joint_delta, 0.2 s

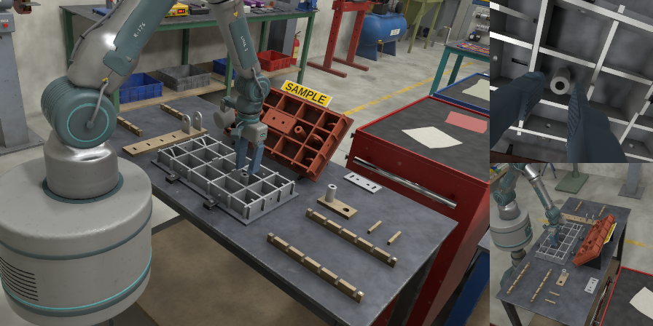R joints 26 31 121 0 27 -12, 440 -200 79, 1 0 -100, 25 97 0, 32. Torso joints 255. Base. Camera -545 -656 692, 80 36 -49, 47 -88 12

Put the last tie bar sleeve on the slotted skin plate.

R512458471500573488500 B500500500
